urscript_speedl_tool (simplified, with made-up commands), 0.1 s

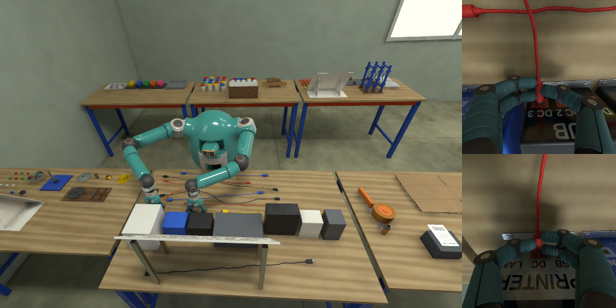R -492 1070 786, -1 98 -18, 100 0 -4, 6, tips 0 -13 130, 12 10 130, -12 10 131. L -244 1072 774, -1 100 -6, 99 0 -16, 5, tips 0 11 129, 12 -11 130, -12 -10 130. Base. Camera 1966, -3 63 78, 100 4 0

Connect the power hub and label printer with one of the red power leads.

right: speedl(in_tool([-0.020, -0.002, -0.006, 0.00, 0.00, 0.00]), a=5)
right: rq_move(255)
right: set_thumb([0.000, 0.000, 0.000])
right: set_index([0.000, 0.000, 0.000])
right: set_middle([0.000, 0.000, 0.000])
left: speedl(in_tool([-0.018, 0.001, 0.002, 0.00, 0.00, 0.00]), a=5)
left: rq_move(255)
left: set_thumb([0.000, 0.000, 0.000])
left: set_index([0.000, 0.000, 0.000])
left: set_middle([0.000, 0.000, 0.000])
set_base([0.000, 0.000, 0.00])
